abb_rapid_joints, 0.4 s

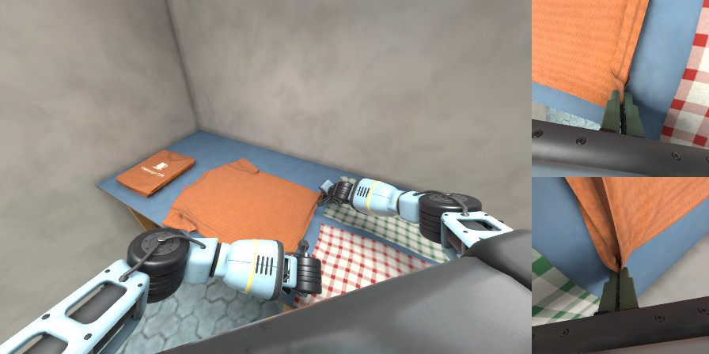R joints 68 45 -94 57 -143 23 -70, 629 -459 822, 70 -12 -70, 62 59 52, 2. L joints 73 -16 -113 82 49 -85 62, 307 -130 826, 37 10 -92, -68 -65 -34, 4. Torso joints 519. Base. Head -14 40. Camera 91 -21 1453, 74 -19 -64, -25 -97 0
T_ROB_R: MoveAbsJ [67.7,45.1,-94.1,57.0,-143.2,22.5,-69.8], vmax, fine, tool0;
T_ROB_R: g_MoveTo 2.0;
T_ROB_L: MoveAbsJ [72.8,-16.0,-112.9,82.0,49.0,-84.9,61.7], vmax, fine, tool0;
T_ROB_L: g_MoveTo 4.1;
Set_torso [519.0];
Set_base [0.0,0.0,0.0];
Set_head [-14.3,40.1];

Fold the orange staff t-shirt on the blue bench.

T_ROB_R: MoveAbsJ [74.3,44.5,-98.9,59.8,-134.3,33.2,-78.8], vmax, fine, tool0;
T_ROB_R: g_MoveTo 0.0;
T_ROB_L: MoveAbsJ [74.6,-10.2,-107.2,88.1,52.6,-82.3,59.9], vmax, fine, tool0;
T_ROB_L: g_MoveTo 6.9;
